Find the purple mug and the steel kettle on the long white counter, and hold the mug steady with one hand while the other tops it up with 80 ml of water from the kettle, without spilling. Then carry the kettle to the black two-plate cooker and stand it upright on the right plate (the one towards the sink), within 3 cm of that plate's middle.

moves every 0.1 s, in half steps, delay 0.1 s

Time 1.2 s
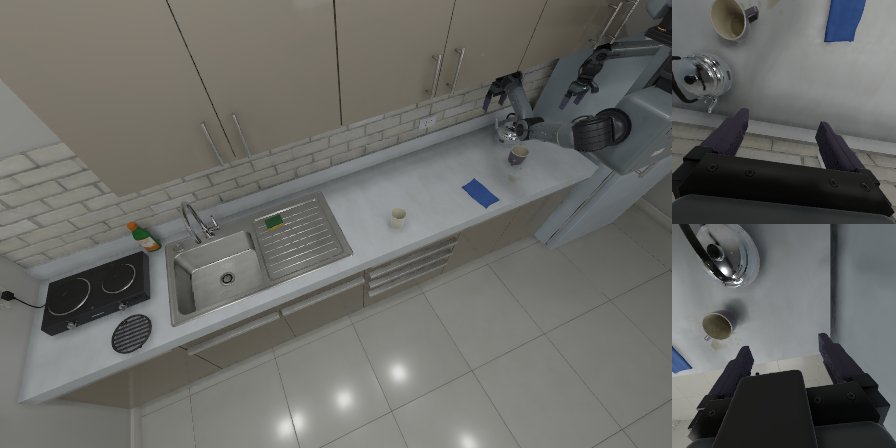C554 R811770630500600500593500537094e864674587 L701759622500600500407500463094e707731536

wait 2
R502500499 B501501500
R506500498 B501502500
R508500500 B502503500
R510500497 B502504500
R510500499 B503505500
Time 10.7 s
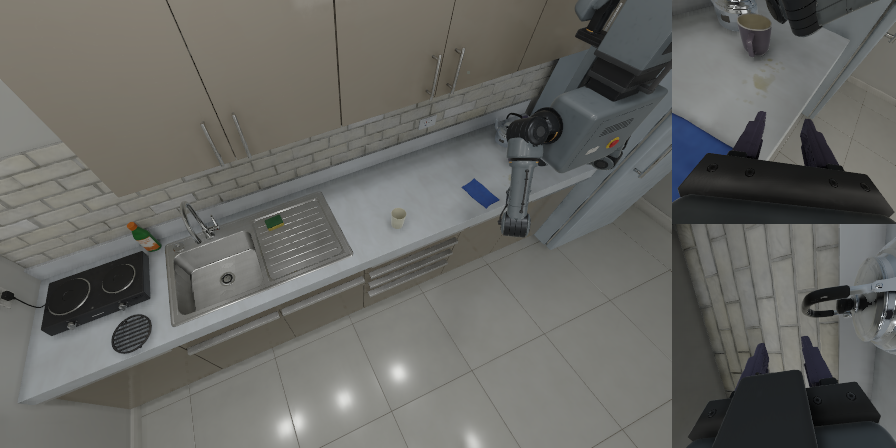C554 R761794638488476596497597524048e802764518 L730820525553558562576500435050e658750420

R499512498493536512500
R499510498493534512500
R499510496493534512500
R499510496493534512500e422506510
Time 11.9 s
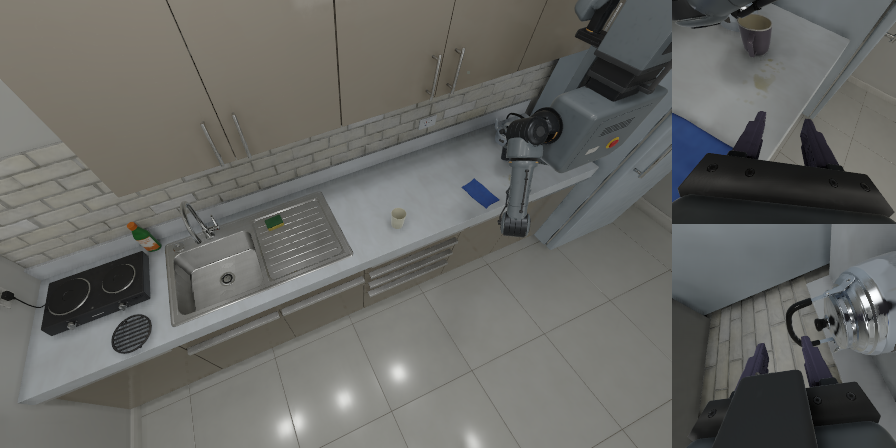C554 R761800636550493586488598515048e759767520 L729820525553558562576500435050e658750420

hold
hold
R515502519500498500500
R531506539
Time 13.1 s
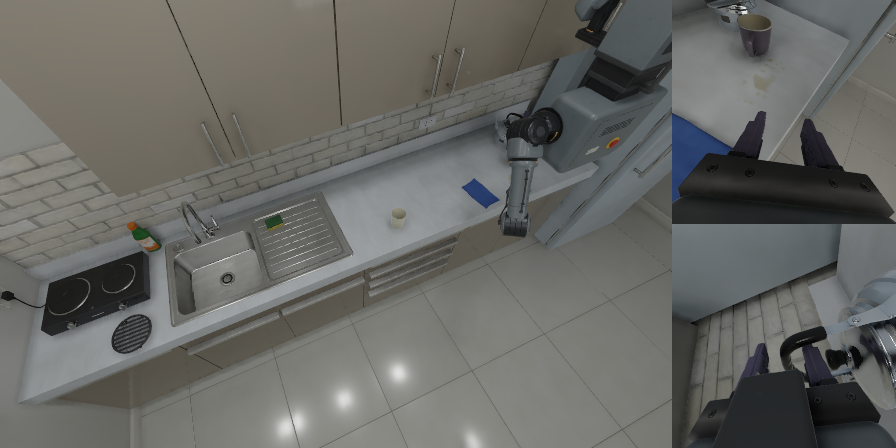C554 R775801657549493587488598515048e763766536 L730820525553558562576500435050e658750420

R507500511
hold
hold
R500500500500500500460
R500500500500500500460
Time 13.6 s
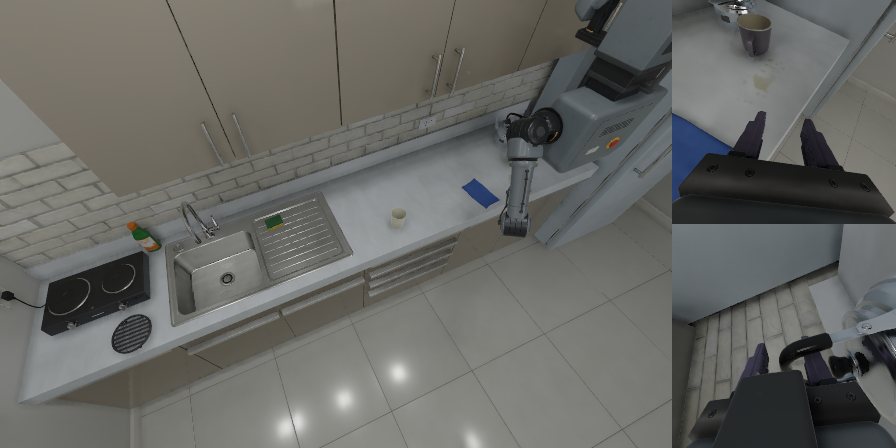C554 R776801659549493587487598515048e763766539 L730820525553558562576500435050e658750420

R500500500500500500460
R500500500500500500460
R500500500500500500469
hold
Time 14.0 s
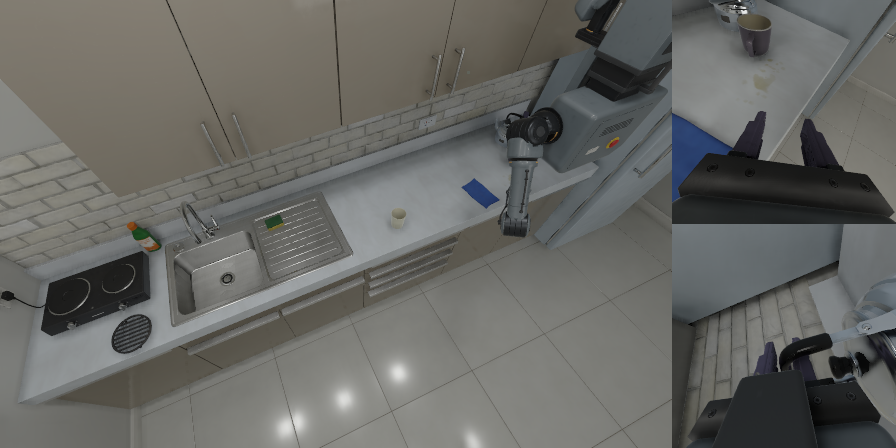C554 R776801659548493587487598515018e763766539 L730820525553558562576500435050e658750420

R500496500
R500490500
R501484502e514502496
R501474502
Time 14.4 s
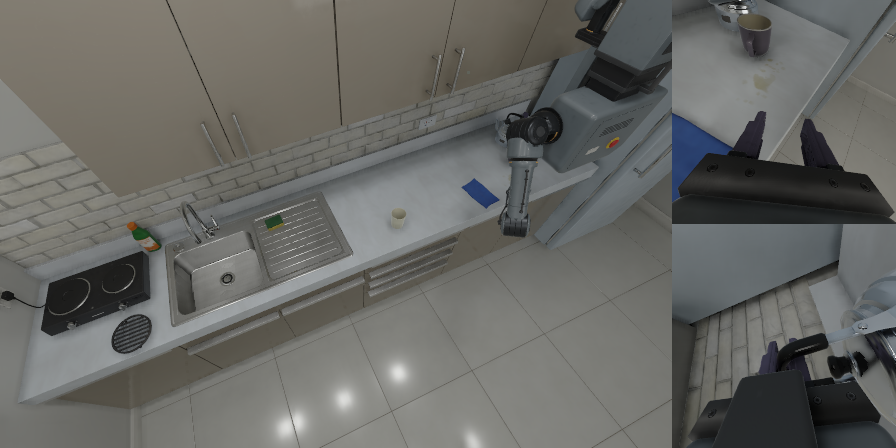C554 R776801659549493587487598515016e763766538 L730820525553558562576500435050e658751420

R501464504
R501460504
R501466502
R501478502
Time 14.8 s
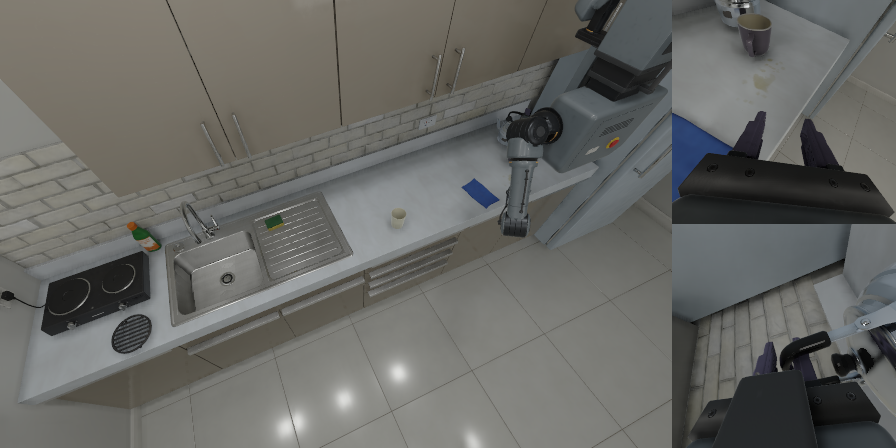C554 R776795659549493587488598515029e767767536 L730820524553558562576500435050e658750420

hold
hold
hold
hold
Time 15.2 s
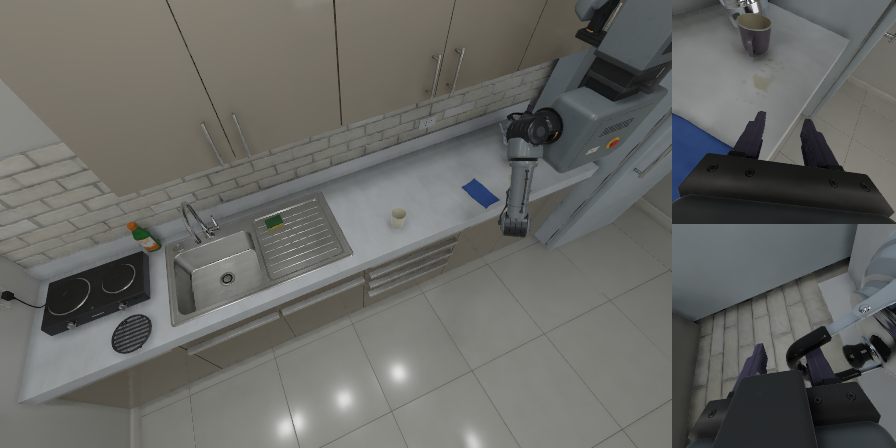C554 R776792659549493587488598515055e767767535 L730820524553558562576500435050e658750420

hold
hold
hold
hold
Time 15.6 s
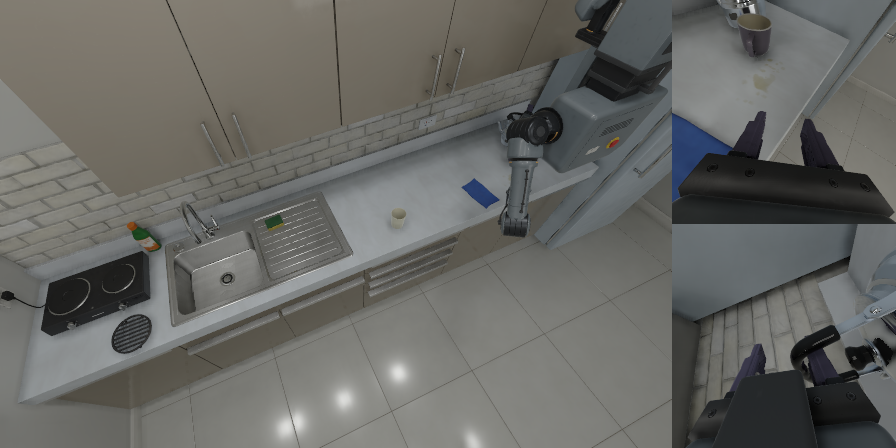C554 R776793659549493587488598515050e767767535 L730820524553558562576500435050e658750420

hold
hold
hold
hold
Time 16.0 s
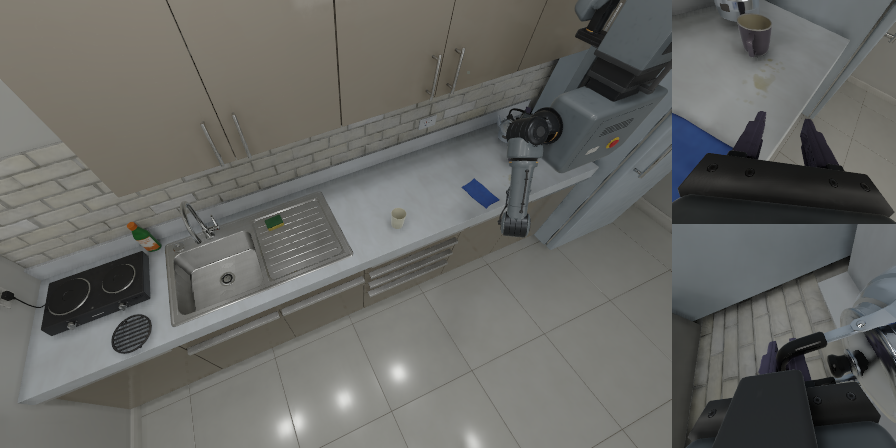C554 R776793659549493587488598515016e767767535 L730820525553558562576500435050e658750420

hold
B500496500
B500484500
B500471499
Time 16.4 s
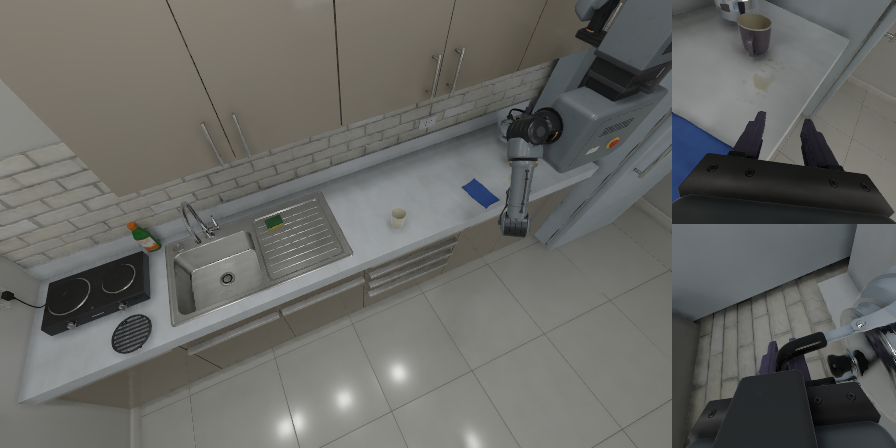C554 R776793659549493587488598515016e768767535 L730820525553558562576500435050e659750420

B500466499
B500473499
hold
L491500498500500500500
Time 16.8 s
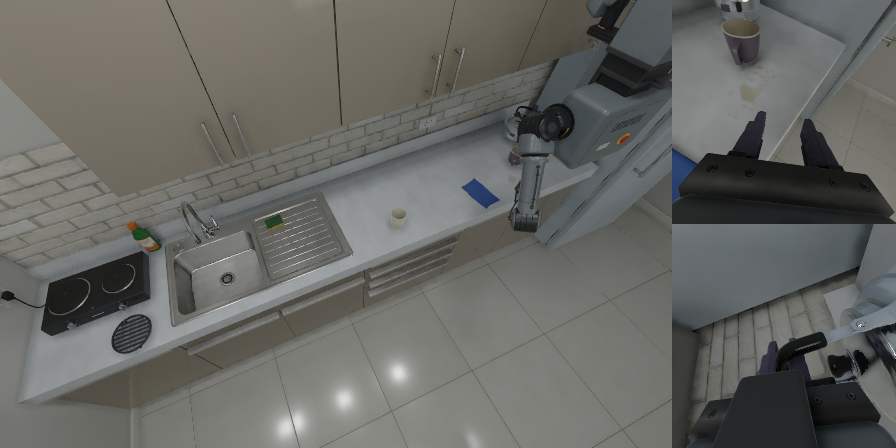C554 R790792664549492587489598515016e780767540 L743819530554557562576500434050e670750425

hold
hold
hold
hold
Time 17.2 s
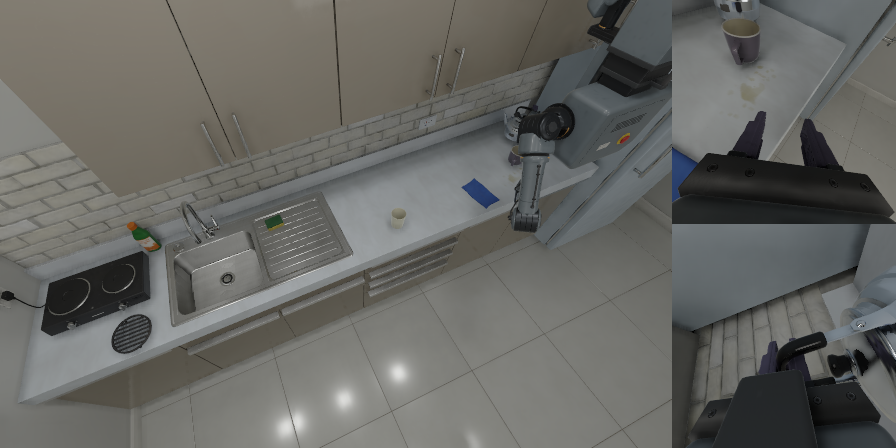C554 R788793663549493587488598515016e780767540 L742819529554557562576500434050e670750425

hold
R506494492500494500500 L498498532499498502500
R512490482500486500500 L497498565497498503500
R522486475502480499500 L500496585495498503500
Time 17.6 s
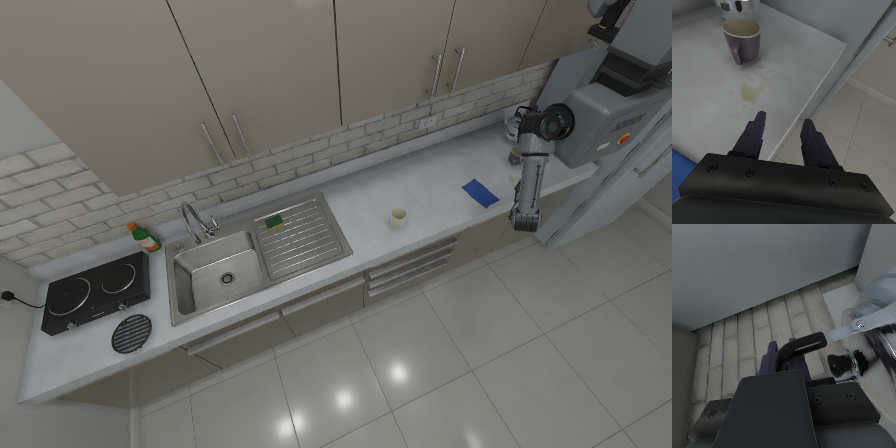C554 R788792663547493588488598514016e782767538 L741819532553558562576500435050e671751426

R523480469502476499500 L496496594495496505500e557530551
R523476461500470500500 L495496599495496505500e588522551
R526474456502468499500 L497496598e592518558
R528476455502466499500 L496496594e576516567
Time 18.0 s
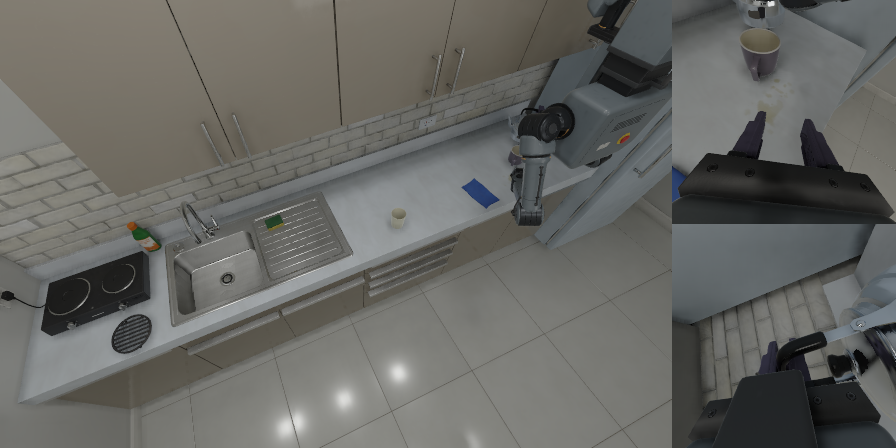C554 R793789655530494595485598511016e800768525 L740819552549562561577500437050e683758438

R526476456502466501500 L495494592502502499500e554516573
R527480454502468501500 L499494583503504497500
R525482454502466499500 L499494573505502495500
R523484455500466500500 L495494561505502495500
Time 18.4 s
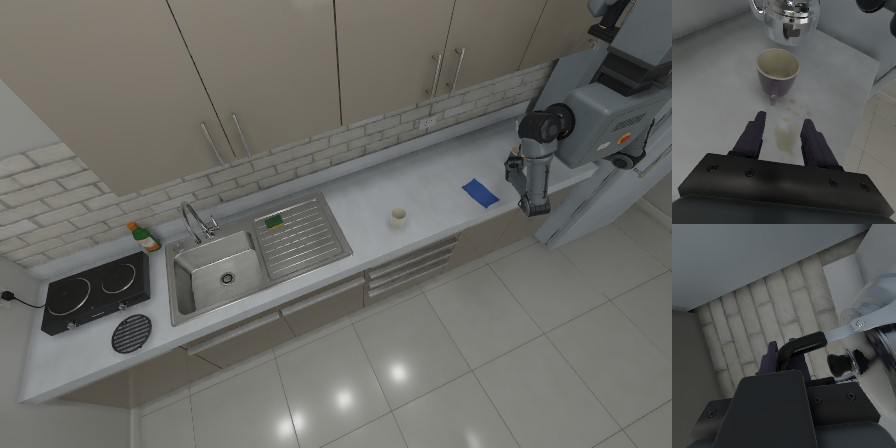C554 R799785645504493600482598508016e824759513 L740818572551561561576500436050e695762454

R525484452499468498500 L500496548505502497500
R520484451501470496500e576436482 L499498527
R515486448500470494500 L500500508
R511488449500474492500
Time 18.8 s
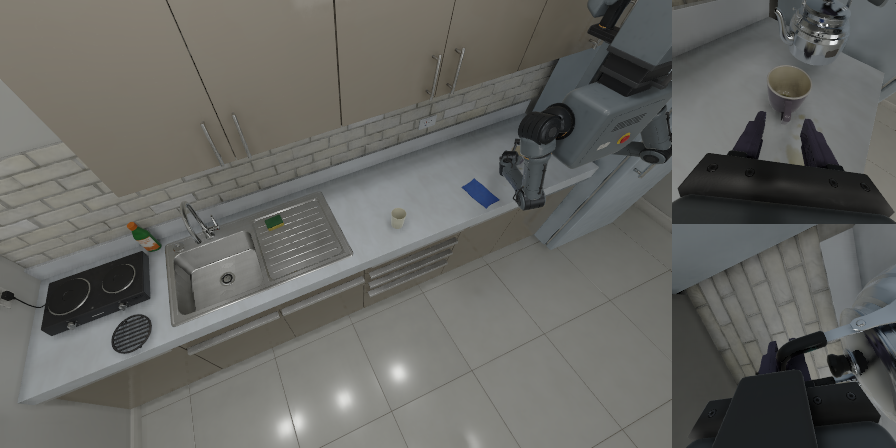C554 R803782634478494597483598503016e843745507 L739817582553558562576500435050e695764463

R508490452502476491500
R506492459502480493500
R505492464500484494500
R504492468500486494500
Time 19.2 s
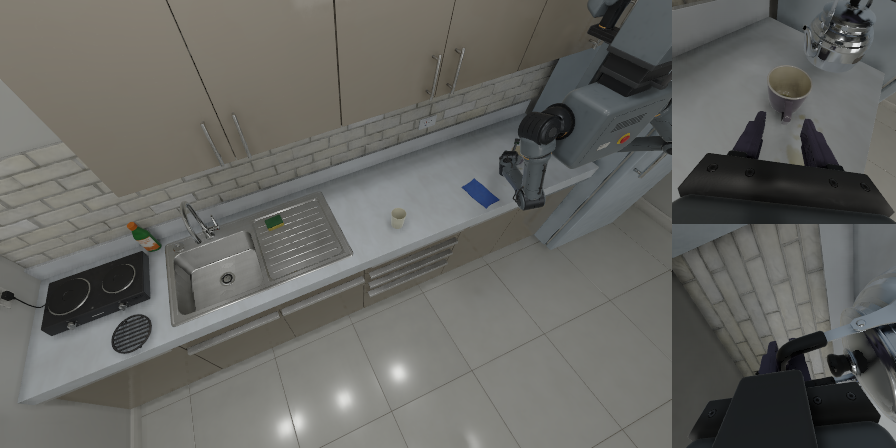C554 R805781623460496591489599500016e853733504 L739817582553558562576500435050e695765463

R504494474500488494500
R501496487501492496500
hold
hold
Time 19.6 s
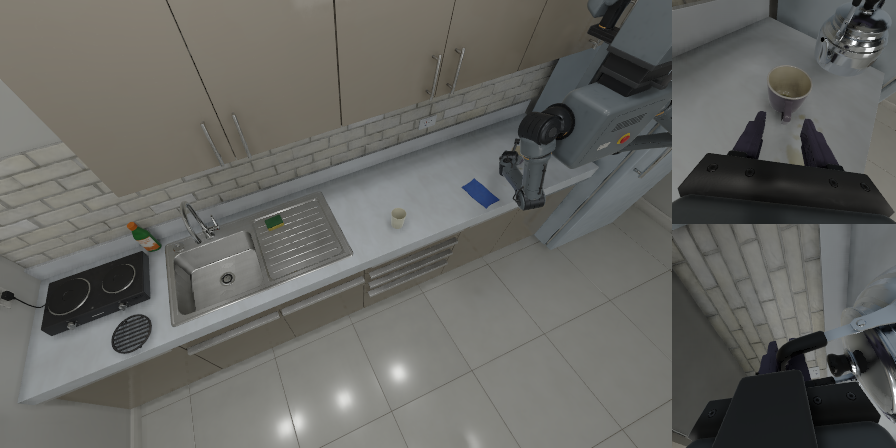C554 R806780617451498587494600499016e857727504 L739817582553558562576500435050e695765463

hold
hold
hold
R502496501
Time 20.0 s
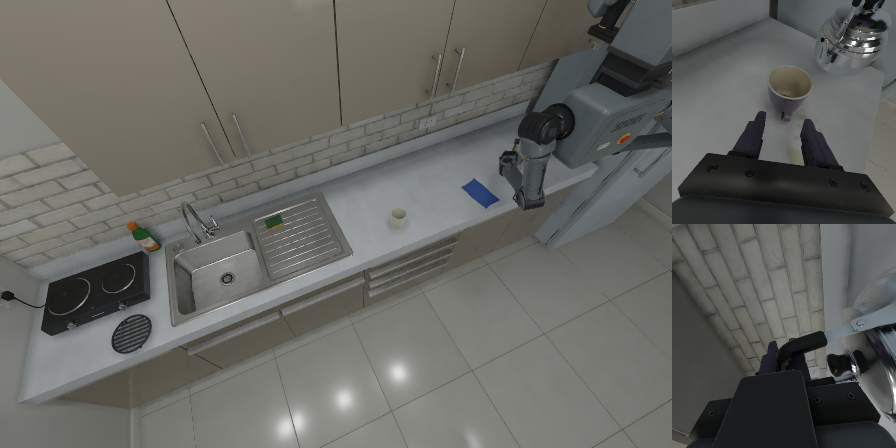C554 R805780617451497587494600499016e857727504 L739817582553558562576500435050e695765463

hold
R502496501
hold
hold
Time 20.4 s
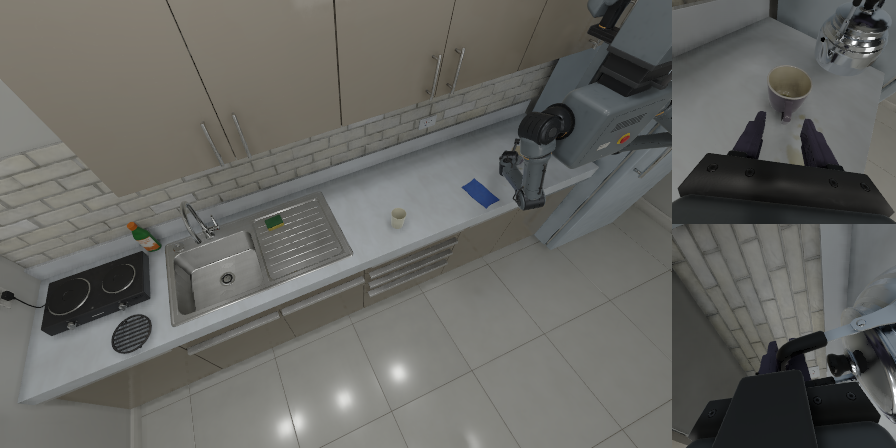C554 R806780617451497587494600499016e857727504 L739817582553558562576500435050e695765463

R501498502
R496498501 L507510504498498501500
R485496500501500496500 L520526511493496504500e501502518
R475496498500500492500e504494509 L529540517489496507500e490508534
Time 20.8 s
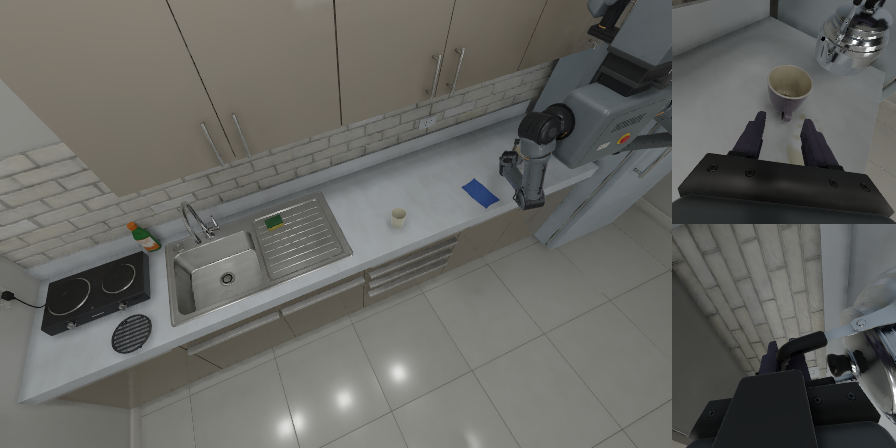C554 R805780617451497587494600499016e857727504 L739818583553558562576500435050e695764463

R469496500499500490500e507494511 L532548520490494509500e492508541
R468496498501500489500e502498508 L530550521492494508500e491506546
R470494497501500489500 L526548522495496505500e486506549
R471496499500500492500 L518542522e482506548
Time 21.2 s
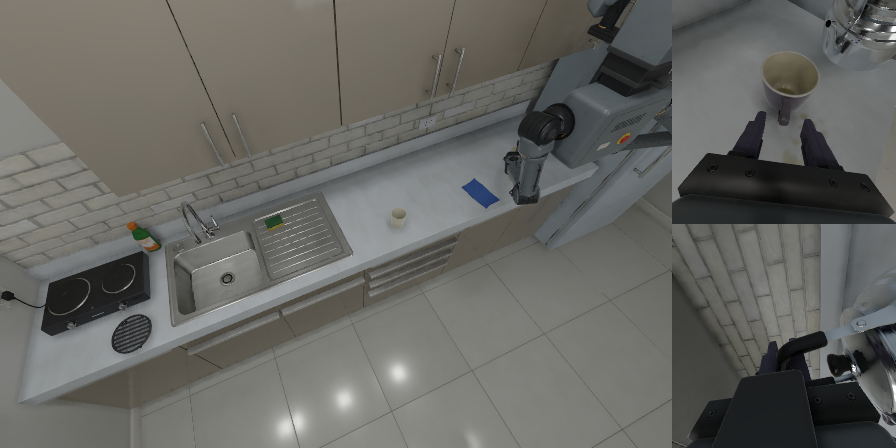C554 R799780616452501588502600500016e858726505 L746828587547565559579500438050e693766472

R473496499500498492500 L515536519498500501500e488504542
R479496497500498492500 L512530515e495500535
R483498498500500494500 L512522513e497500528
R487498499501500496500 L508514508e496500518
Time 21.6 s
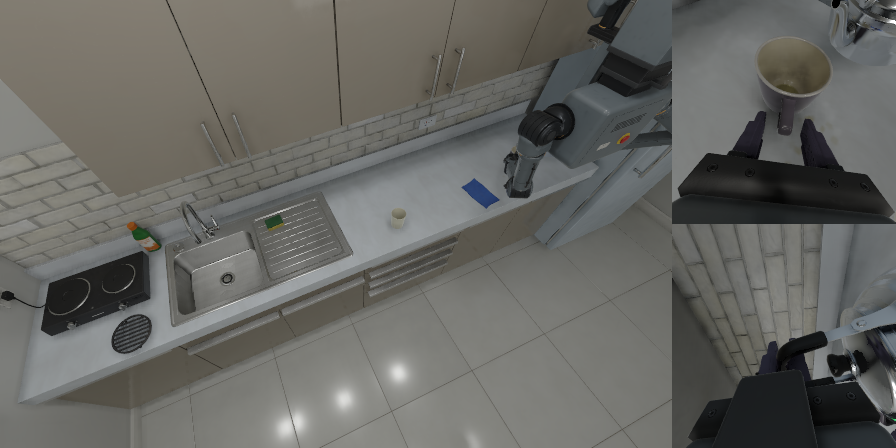C554 R793780616452504587509600501016e858726506 L749837591546567559579500439050e691767482

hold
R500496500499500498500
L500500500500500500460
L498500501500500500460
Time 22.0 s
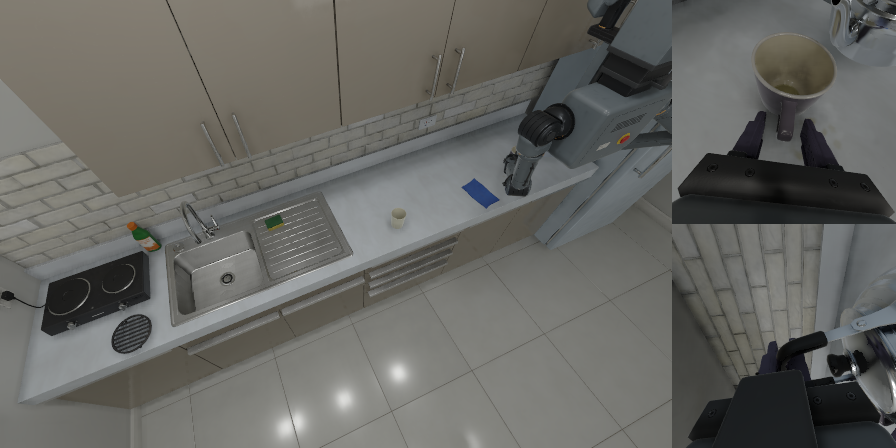C554 R792780615452505588511599501016e858727507 L750838592546567559579500439050e690767484

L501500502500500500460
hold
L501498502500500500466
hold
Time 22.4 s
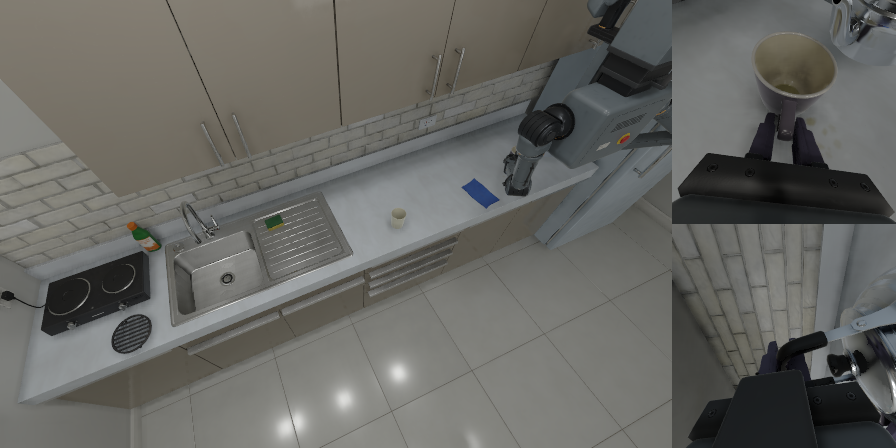C554 R792780615452505588511599501016e858727507 L750839592546567559579500439020e690767484

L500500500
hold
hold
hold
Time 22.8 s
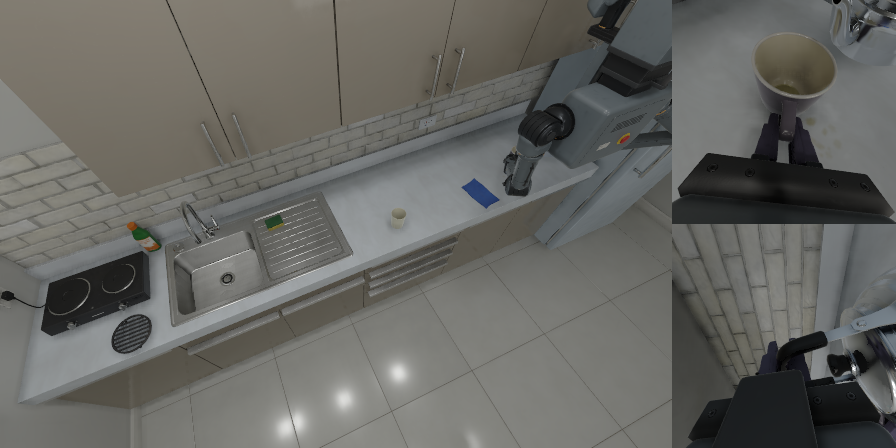C554 R792780615452505588511599501016e858727507 L750839592546567559579500439019e690767484

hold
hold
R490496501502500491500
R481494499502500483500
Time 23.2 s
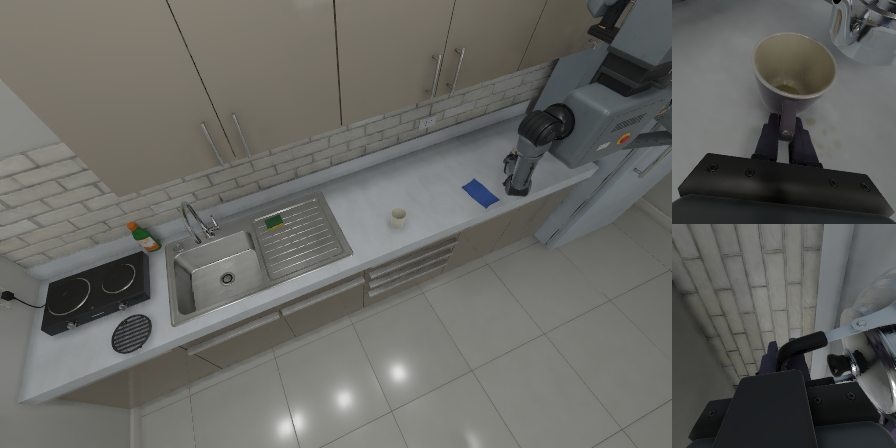C554 R792780615452505588511599501016e858727507 L750839592546567559579500439019e690767484

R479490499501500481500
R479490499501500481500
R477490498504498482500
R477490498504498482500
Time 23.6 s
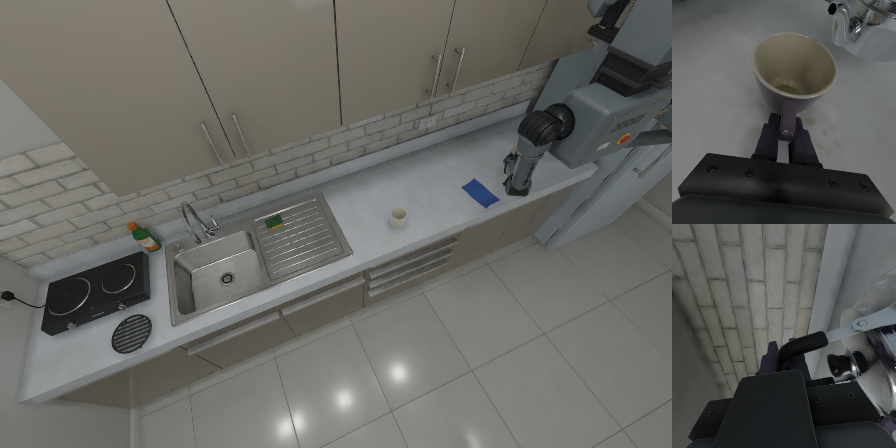C554 R787779615453510588525597502016e859726508 L750839592546567559579500439019e690767484

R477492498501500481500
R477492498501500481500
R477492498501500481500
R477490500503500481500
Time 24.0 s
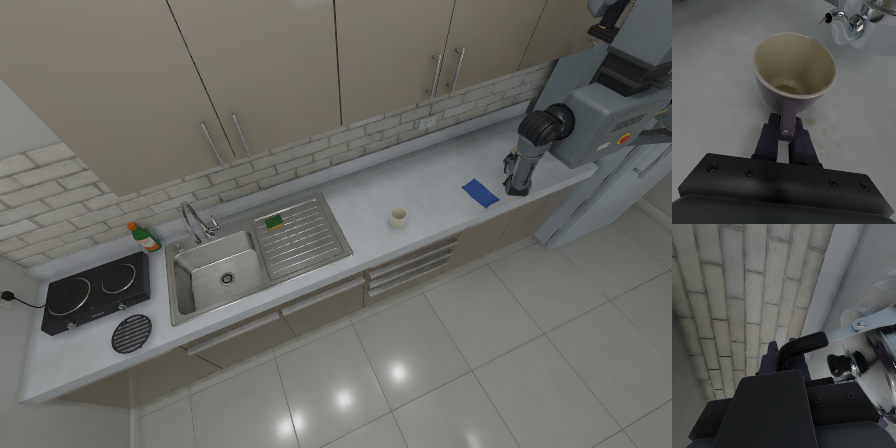C554 R782778614455515588538592504016e859726509 L750839592546567559579500439019e690767484

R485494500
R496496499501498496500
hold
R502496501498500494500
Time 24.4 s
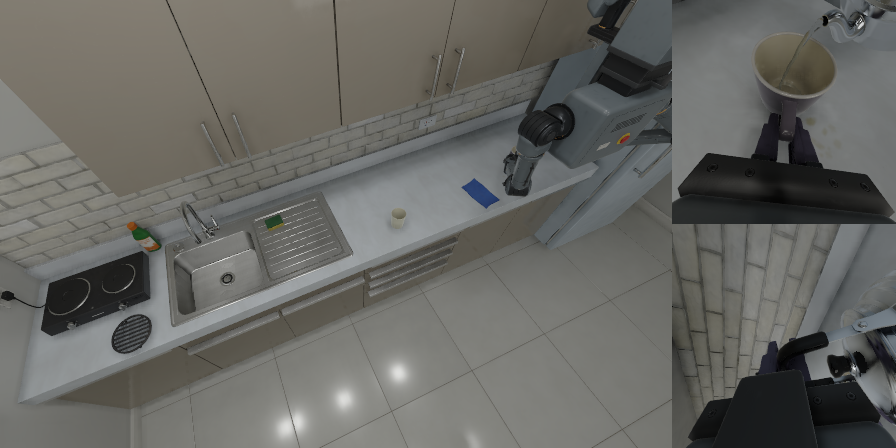C554 R778777614455517588545589506016e858727509 L750839592546567559579500439019e690767484

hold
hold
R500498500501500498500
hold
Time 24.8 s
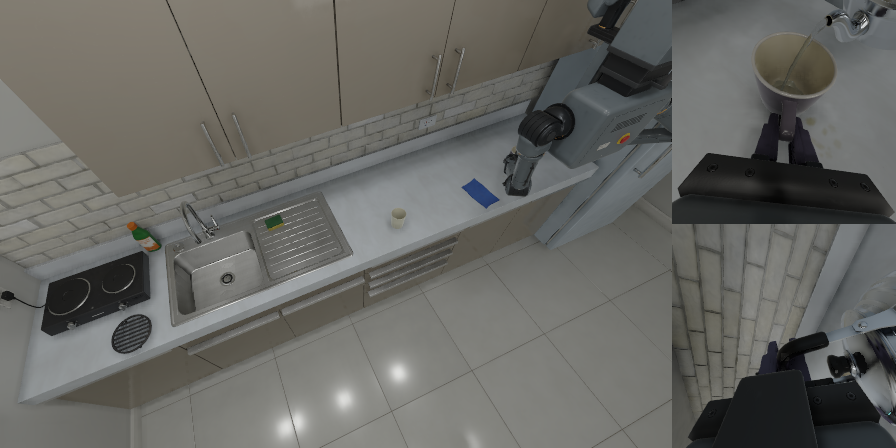C554 R779777614456518588546589505016e859727510 L750839592546567559579500439019e690767484

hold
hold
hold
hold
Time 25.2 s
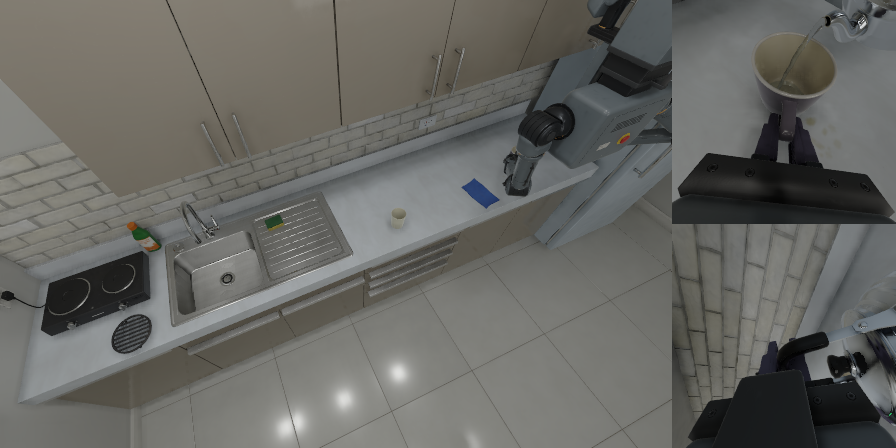C554 R779777614456517588546589506016e859727510 L750839592546567559579500439019e690767484

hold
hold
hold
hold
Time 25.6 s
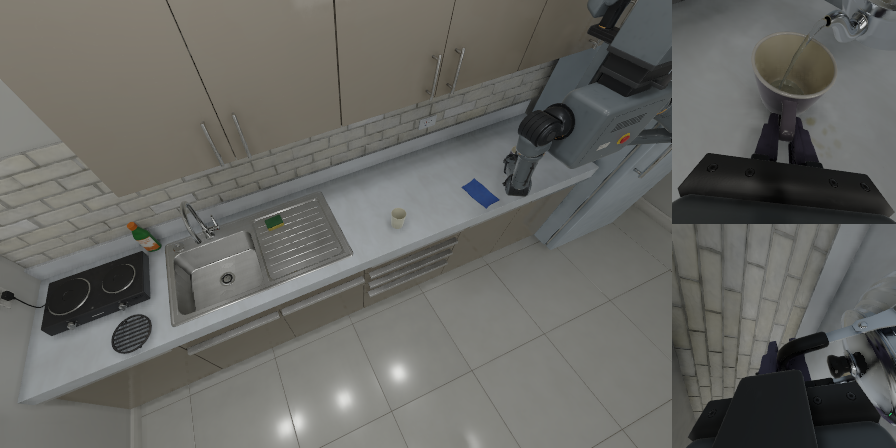C554 R779777614456517588546589506016e859727510 L750839592546567559579500439019e690767484

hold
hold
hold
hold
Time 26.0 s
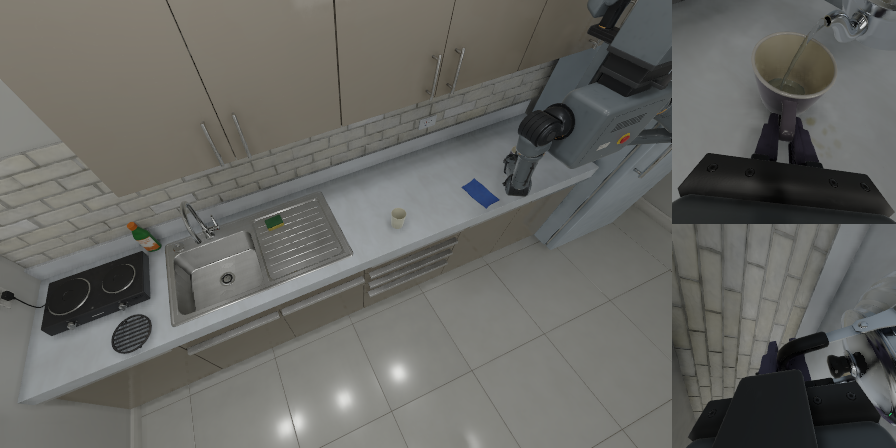C554 R779777614456517588546589506016e859727510 L750839592546567559579500439019e690767484

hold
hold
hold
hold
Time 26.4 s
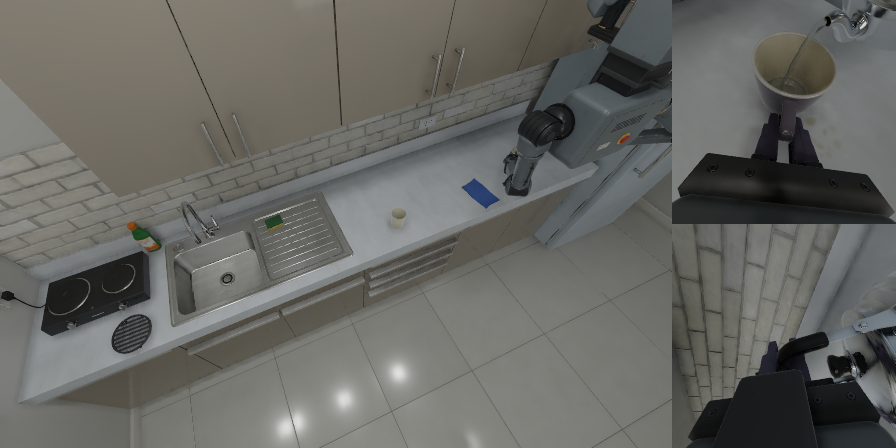C554 R779777614456517588546589506016e859727510 L750839592546567559579500439019e690767484

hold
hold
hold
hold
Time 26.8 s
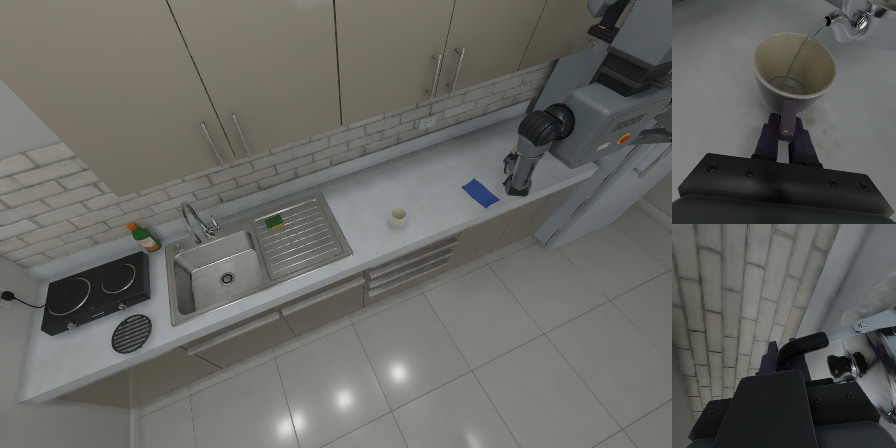C554 R779777614456517588546589506016e859727510 L750839592546567559579500439019e690767484

hold
hold
hold
hold
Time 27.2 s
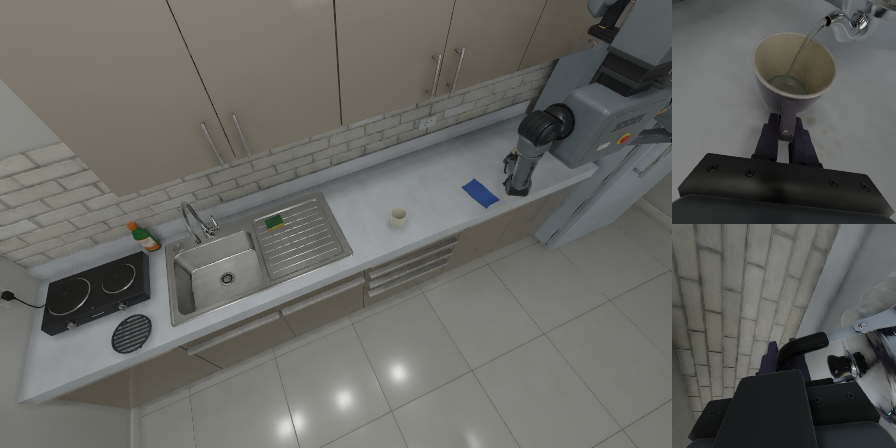C554 R779777614456517588546589506016e859727510 L750839592546567559579500439019e690767484

hold
hold
hold
hold
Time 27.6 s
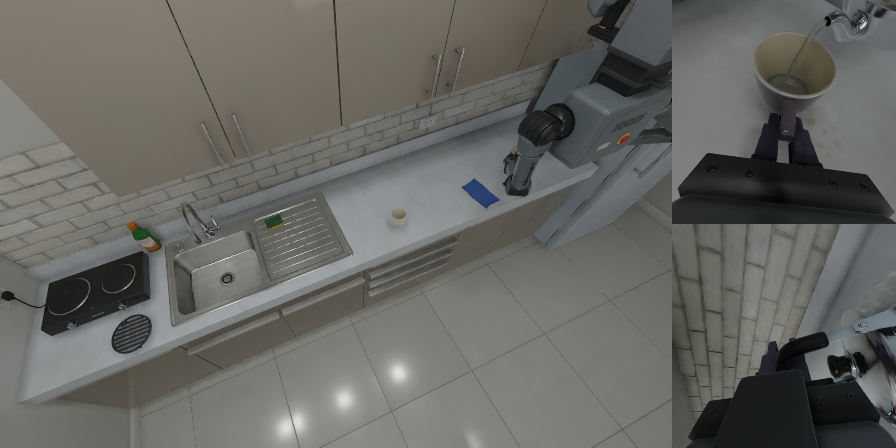C554 R779777614456517588546589506016e859727510 L750839592546567559579500439019e690767484

R502498501499500498500
R517500502498500509500
R532504504497500519500
R536508505498500523500e503492497
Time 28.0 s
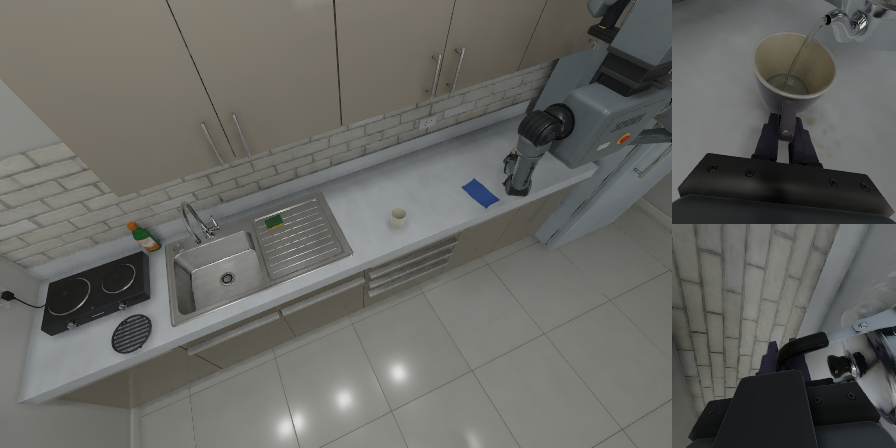C554 R780777614455516588542591505016e859727509 L750839592546567559579500439019e690767484

R536506505498502525500e499498496
R534506503496502526500
R532506502495500522500
R519502503497500511500
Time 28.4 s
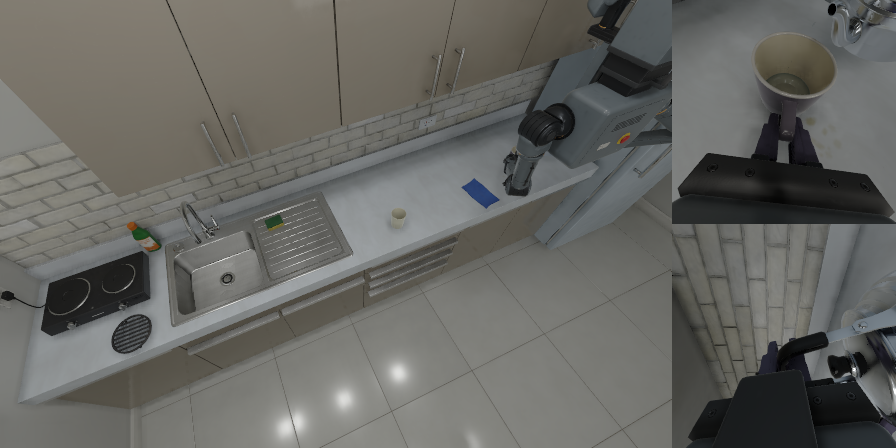C554 R788779615453508588522598503016e859726508 L750839592546567559579500439019e690767484

R507500502
R500498500500500500500
R500498500
hold
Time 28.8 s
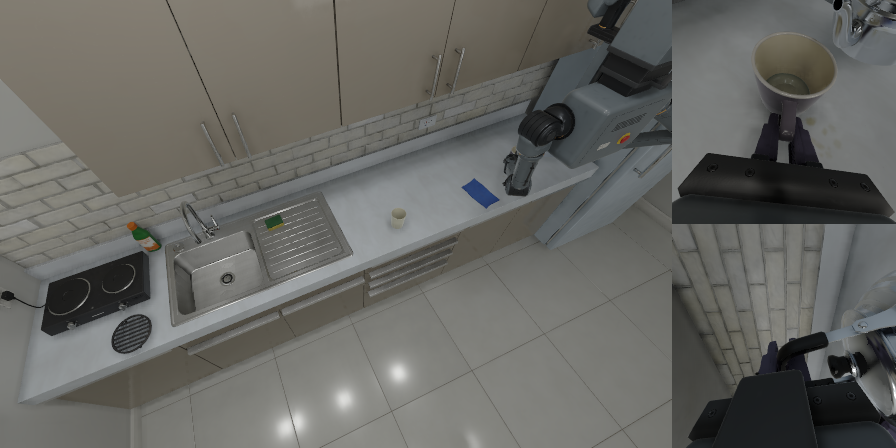C554 R790780615452506588516599502016e859726507 L750839592546567559579500439019e690767484

hold
R500498500500500500500
hold
hold
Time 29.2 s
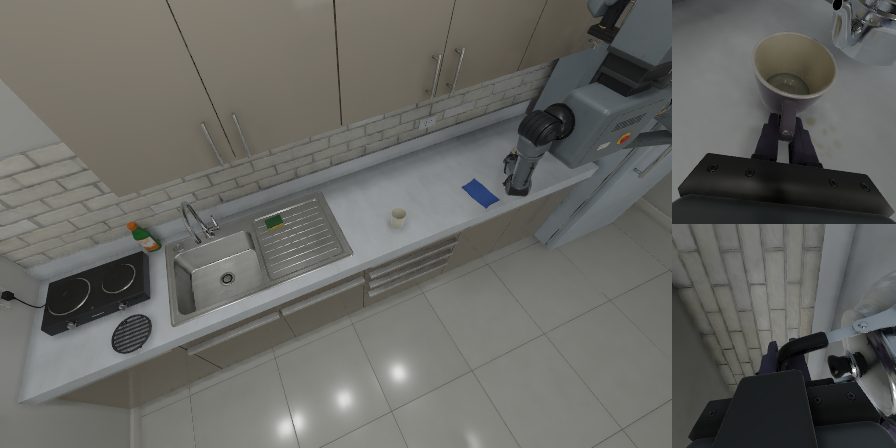C554 R790780615452506587516599502016e858727507 L750839592546567559579500439019e690767484

R502496501
R509496502499500502500 L501500502500500500531
R526498504499500511500
R547502506498500517500
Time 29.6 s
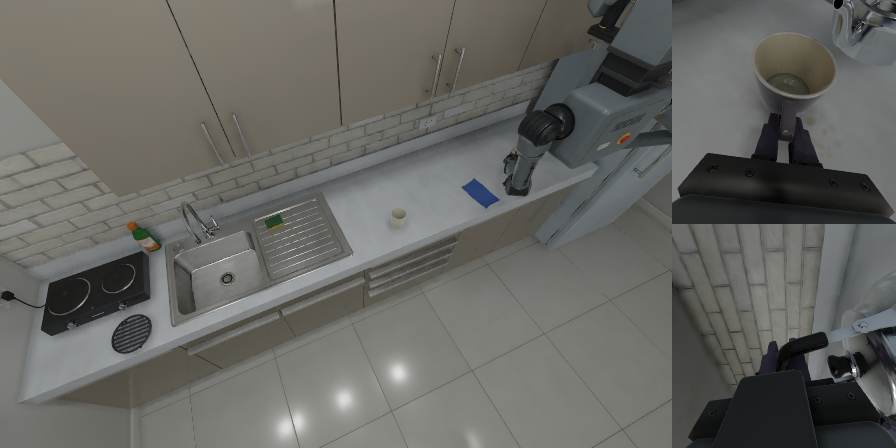C554 R791780615452506587515599501016e859726507 L750839592546567559579500439019e690767484

R564502508499502521500
R564496508498502523500
R543486505496502526500
R511472503498502523500e498500492
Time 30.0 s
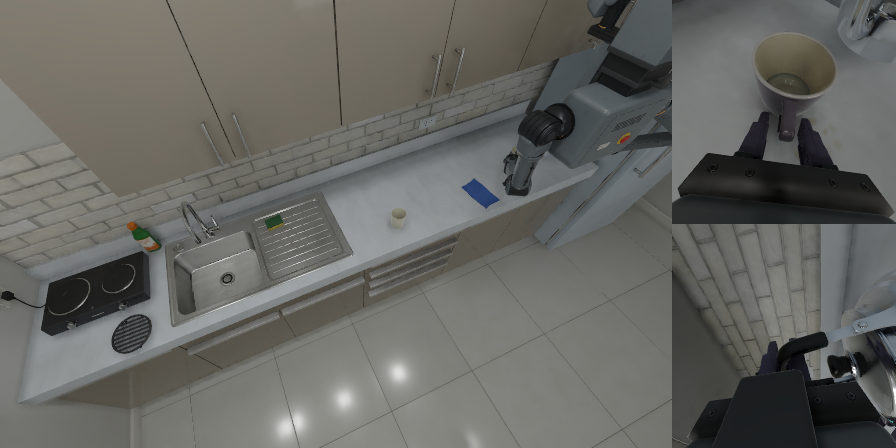C554 R803780617452499587498600500016e858727504 L750839592546567559579500439049e690767484

R465460499499500513500
R433454497499500504500 L497492497
R422452496499500504500 L490472486e505500465
R420450494 L479452477e516496442
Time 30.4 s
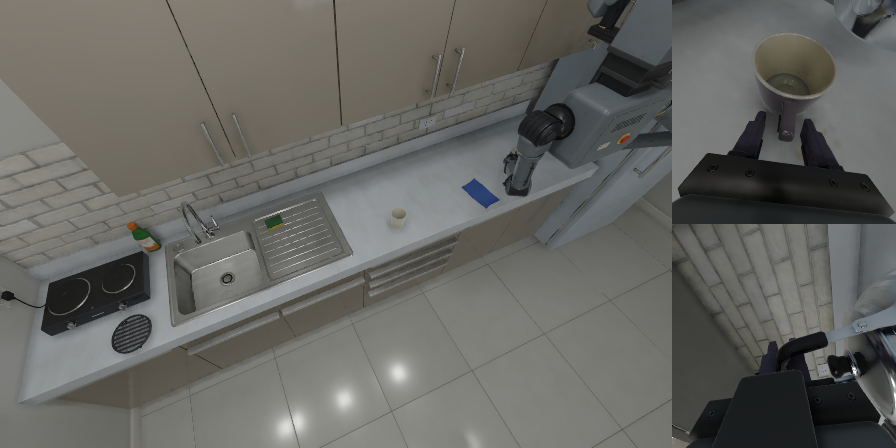C554 R798773616453496588488599498016e858726503 L750838592546567559579500439050e690767483

R422450494501500504500 L469434469500498500500e520494426
R422454496501500504500 L452430475500490500500e512492429
R418460495499498504500 L430444494500478500500
R414468496499498504500 L414456512498468501500
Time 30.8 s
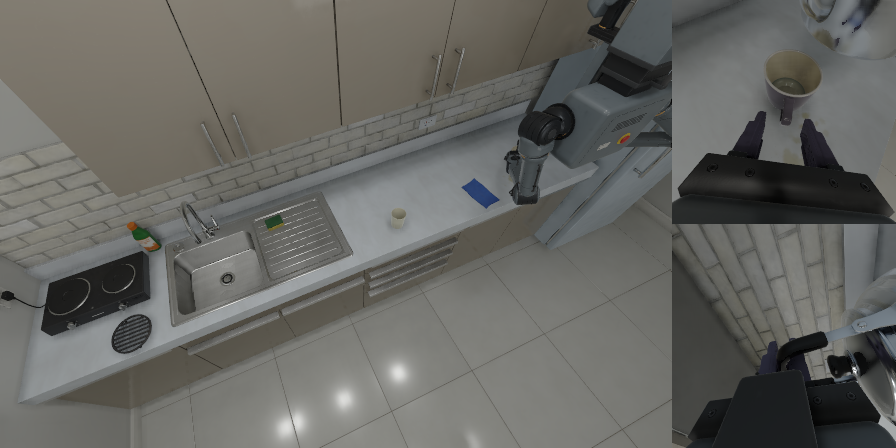C554 R780763615453494588486599499016e856729503 L743825586544567560581499441050e693766469

R412482496499500504500 L410462518498464501500
R412494494499500504500 L408466518498462501500e503496481
R416500493499498504500 L408468518498462501500e503498489
R420502494499498504500 L408466518498462501500e507498494
